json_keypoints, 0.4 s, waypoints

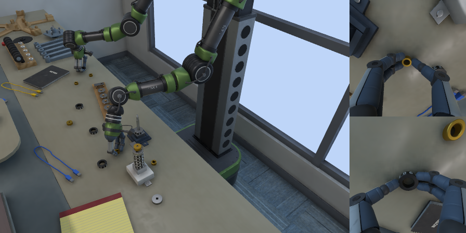R 472 -580 1, 0 0 -100, 67 74 0, 31, tips 0 -24 129, 12 23 131, -12 24 130. L 621 166 17, 0 0 -100, 79 61 0, 14, tips 0 16 145, 12 -14 147, -12 -16 147. Base. Camera 908 947 848, -46 -62 -63, -81 59 1
{"right": {"points": [471.8, -580.1, 120.6, 455.1, -598.5, 0.5, 489.2, -561.1, 0.7], "thumb": [0.0, -24.2, 128.8], "index": [11.5, 23.3, 130.6], "middle": [-11.5, 23.8, 130.3]}, "left": {"points": [621.5, 165.2, 137.2, 634.2, 175.9, 17.1, 607.6, 155.3, 17.2], "thumb": [0.0, 15.9, 145.3], "index": [11.5, -14.0, 146.7], "middle": [-11.5, -15.8, 146.6]}, "base": [0.0, 0.0, 0.000]}

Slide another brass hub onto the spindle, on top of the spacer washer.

{"right": {"points": [471.8, -580.1, 120.7, 460.1, -593.1, 0.7, 484.3, -566.5, 0.8], "thumb": [0.0, -19.6, 126.9], "index": [11.5, 19.0, 128.9], "middle": [-11.5, 19.5, 129.2]}, "left": {"points": [610.5, 162.6, 201.6, 618.2, 168.8, 81.6, 602.4, 156.6, 81.6], "thumb": [0.0, 8.6, 142.4], "index": [11.5, -9.6, 144.8], "middle": [-11.5, -10.0, 144.5]}, "base": [0.0, 0.1, 0.000]}
